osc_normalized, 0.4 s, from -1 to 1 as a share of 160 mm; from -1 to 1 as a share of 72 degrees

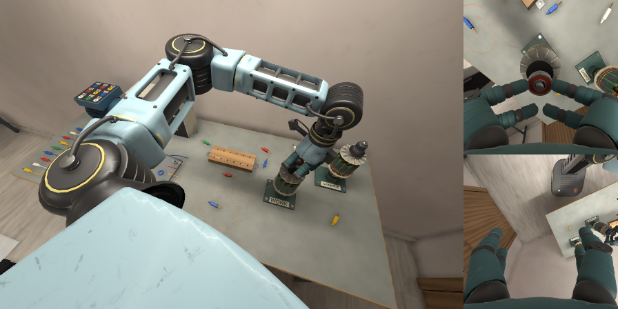R 273 -389 589, 0 0 -100, 0 100 0, 112, tips 19 -66 131, 19 66 131, -19 66 131, -19 -66 131. L 432 70 220, 0 0 -100, 96 -27 0, 25, tips 19 20 109, 19 -22 109, -19 -11 105, -19 11 105. Base. Head 42 54. Camera 107 48 644, 43 39 -81, 67 -74 0

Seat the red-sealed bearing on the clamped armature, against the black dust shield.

[-0.002, 0.000, 0.000, 0.000, 0.000, 0.000, -1.00, 0.000, 0.000, 0.000, 0.000, 0.000, 0.000, 0.000, 0.000, 0.000, 0.000, 0.000, 0.000, -0.004, 0.002, -0.058, 0.000, 0.000, 0.000, 0.82, 0.000, 0.000, 0.000, 0.000, 0.000, 0.000, 0.000, 0.000, 0.000, 0.000, 0.000, 0.000, 0.000, 0.000, 0.000, 0.000, 0.000]
